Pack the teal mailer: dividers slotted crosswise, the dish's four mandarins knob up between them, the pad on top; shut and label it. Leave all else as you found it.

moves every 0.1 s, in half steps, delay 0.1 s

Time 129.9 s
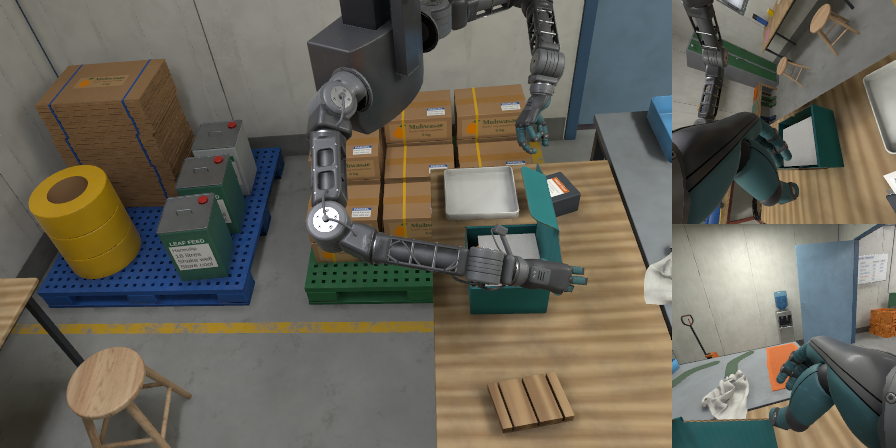C544 R592770464553570548579479442033t515523624i524571625m506571625r490540566e463737488 L604768579531586458586493550030t515476625i523430626m506430625r490460566e617707696

hold
R497512507 L495512484
R495524515 L492526469
R495532522 L490536461
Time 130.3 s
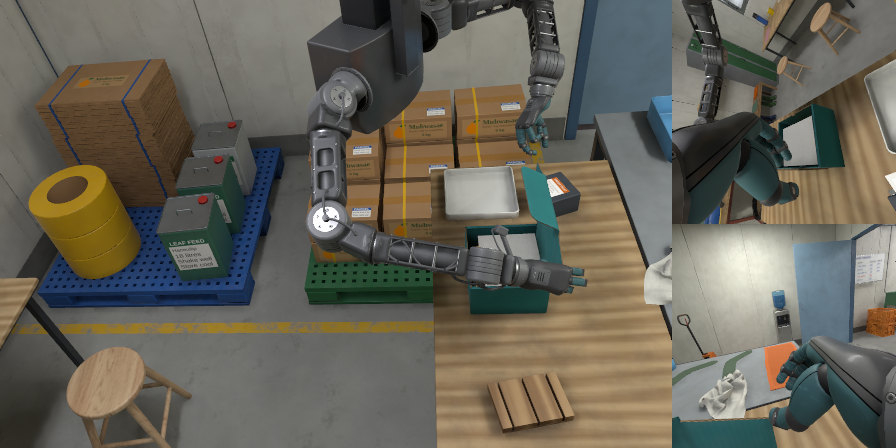C544 R592771465553570547579479442033t515523624i524571625m506571625r490540566e463736488 L604769577531586458586493550030t515476625i523430626m506430625r490460566e618707695

R498532527 L493538467
R501534532 L495540470e514508458
R501532532 L498538471500500500500
R501522521 L500524481
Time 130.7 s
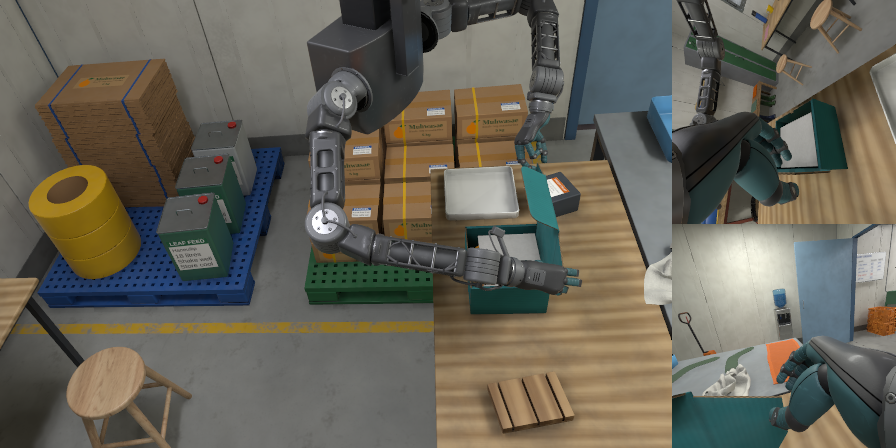C544 R591778471553570547579479442033t515523624i524571625m506571625r490540566e461738489 L602778570531586458586493550030t515476625i523430626m506430625r490460566e621709686

hold
R501500502
hold
Rt500505500i500496500m500495500 Lt500494500i500505500m500504501
hold
